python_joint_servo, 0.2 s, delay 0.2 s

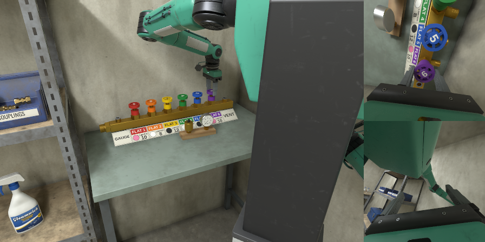R joints -39 1 -19 121 116 -88 50, 155 23 332, -13 79 60, 90 -16 41, 110. L joints 65 61 -89 84 80 -68 -11, 577 467 152, 0 0 -100, 58 82 0, 49. Torso joints 882. Base. Camera -581 -15 609, 77 45 -45, 49 -87 -2
right.servo_j([-0.674, 0.018, -0.332, 2.108, 2.030, -1.531, 0.866])
right.gripper.move(0.110)
left.servo_j([1.127, 1.070, -1.551, 1.462, 1.392, -1.179, -0.191])
left.gripper.move(0.049)
torso.move(0.882)
base.move(0.000, 0.000, 0.000)

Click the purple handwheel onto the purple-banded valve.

right.servo_j([-0.674, 0.017, -0.333, 2.113, 2.028, -1.527, 0.871])
left.servo_j([1.123, 1.076, -1.550, 1.475, 1.386, -1.179, -0.183])
left.gripper.move(0.040)
torso.move(0.880)
